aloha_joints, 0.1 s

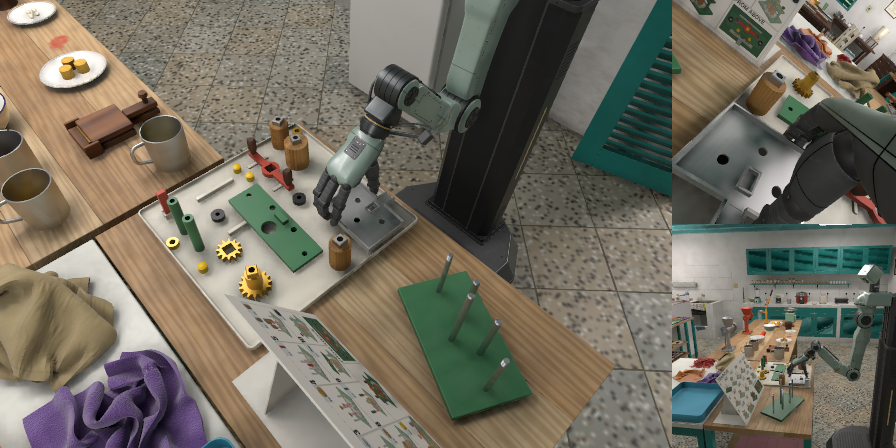R joints -5 1 132 -3 -96 3, 523 48 46, 1 0 -100, 100 1 1, 108, tips 20 -8 149, 27 119 151, 5 119 150, -17 119 146. Torso joints 578. Base. Camera 991 523 823, -41 -46 -79, -75 66 0
[-0.087, 0.023, 2.312, -0.049, -1.683, 0.056, 0.93, 0.020, -0.008, 0.149, 0.027, 0.119, 0.151, 0.005, 0.119, 0.150, -0.017, 0.119, 0.146, 0.578, 0.000, 0.000, 0.000]

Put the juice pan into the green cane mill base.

[-0.085, 0.020, 2.310, -0.046, -1.679, 0.057, 0.81, 0.018, 0.020, 0.152, 0.026, 0.103, 0.153, 0.005, 0.109, 0.151, -0.016, 0.115, 0.147, 0.586, 0.000, 0.000, 0.000]
